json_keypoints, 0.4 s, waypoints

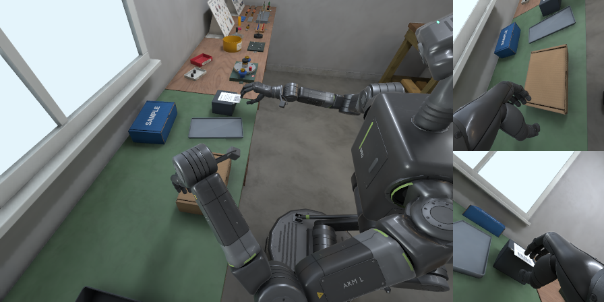R 527 -422 886, 72 1 -70, 70 1 72, 32, tips 15 23 124, 21 70 125, 4 70 125, -13 71 122, -28 72 109. L 553 195 952, -13 18 -98, -69 69 22, 52, tips 15 -13 124, 21 -80 125, 4 -80 125, -13 -81 122, -27 -83 109. Base. Camera 389 470 1489, 17 -64 -74, -97 -26 0
{"right": {"points": [441.0, -423.1, 969.0, 509.2, -422.5, 867.0, 545.2, -421.9, 904.2], "thumb": [15.1, 23.5, 124.2], "index": [21.1, 70.0, 125.3], "middle": [4.1, 70.4, 125.2], "ring": [-12.6, 70.8, 121.8], "little": [-27.6, 72.5, 109.3]}, "left": {"points": [568.6, 173.2, 1068.8, 528.5, 219.3, 959.4, 578.4, 169.8, 943.9], "thumb": [14.9, -13.4, 124.3], "index": [20.9, -80.3, 125.3], "middle": [4.2, -80.4, 125.3], "ring": [-12.5, -81.1, 121.7], "little": [-27.1, -83.4, 109.2]}, "base": [0.0, 0.0, 0.000]}

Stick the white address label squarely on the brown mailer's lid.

{"right": {"points": [450.4, -424.6, 962.3, 518.6, -423.3, 860.3, 554.4, -422.4, 897.2], "thumb": [14.6, 23.1, 124.4], "index": [21.1, 70.3, 125.0], "middle": [4.2, 70.5, 125.1], "ring": [-12.6, 70.8, 121.1], "little": [-27.5, 73.0, 109.3]}, "left": {"points": [568.5, 173.2, 1068.7, 528.5, 219.4, 959.3, 578.4, 169.9, 943.9], "thumb": [14.9, -13.8, 124.5], "middle": [4.1, -81.0, 125.3], "ring": [-12.6, -80.4, 121.7], "little": [-27.1, -83.3, 109.2]}, "base": [0.0, 0.2, 0.000]}
